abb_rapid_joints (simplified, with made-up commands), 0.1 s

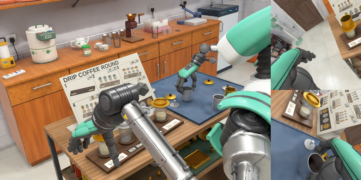R joints 89 82 -80 104 112 -60 -43, 489 -314 64, 1 0 -100, 53 85 1, 46, tips 15 15 124, 24 76 125, 6 77 125, -10 40 59, -21 40 53. L joints 114 114 -69 124 98 -85 11, 350 447 243, 0 0 -100, -100 1 0, 96, tips 15 12 123, 21 -106 124, 4 -106 125, -13 -107 122, -28 -104 102. Torso joints 199. Base. Camera -84 818 685, 56 -70 -43, -80 -60 -7
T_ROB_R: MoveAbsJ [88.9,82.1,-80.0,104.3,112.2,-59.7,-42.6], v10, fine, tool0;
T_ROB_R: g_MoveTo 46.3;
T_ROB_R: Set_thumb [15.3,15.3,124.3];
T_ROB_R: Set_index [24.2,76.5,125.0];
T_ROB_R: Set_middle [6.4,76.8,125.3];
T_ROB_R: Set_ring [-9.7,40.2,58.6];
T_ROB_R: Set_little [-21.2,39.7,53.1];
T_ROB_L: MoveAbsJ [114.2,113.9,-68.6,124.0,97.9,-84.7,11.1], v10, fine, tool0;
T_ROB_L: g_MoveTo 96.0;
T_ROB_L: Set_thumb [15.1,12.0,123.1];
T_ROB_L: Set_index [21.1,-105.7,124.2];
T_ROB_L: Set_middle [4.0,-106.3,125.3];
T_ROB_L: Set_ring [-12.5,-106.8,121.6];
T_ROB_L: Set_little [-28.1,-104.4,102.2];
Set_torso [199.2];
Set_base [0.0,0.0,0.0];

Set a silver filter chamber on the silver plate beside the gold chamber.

T_ROB_R: MoveAbsJ [91.6,81.3,-77.0,104.3,112.8,-64.7,-40.4], v200, fine, tool0;
T_ROB_R: g_MoveTo 31.7;
T_ROB_R: Set_thumb [16.0,28.6,122.6];
T_ROB_R: Set_index [23.5,69.3,124.0];
T_ROB_R: Set_middle [6.2,69.4,123.8];
T_ROB_R: Set_ring [-9.8,41.1,57.3];
T_ROB_R: Set_little [-21.2,40.7,51.1];
